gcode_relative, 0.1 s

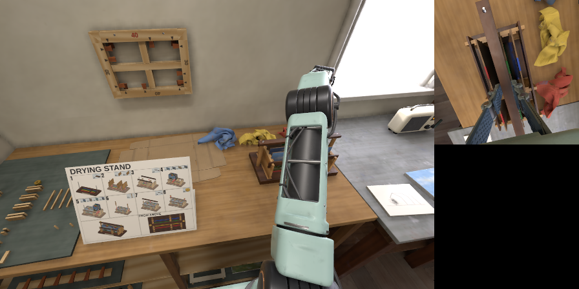R 606 -347 202, 1 0 -100, 100 -1 1, 25. Base. Camera 3 123 747, 74 -11 -67, -15 -99 0

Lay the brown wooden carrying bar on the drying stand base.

G91 G1 X0.1 Y0.2 Z-4.5 A0.0 B0.0 C0.0 S15.2
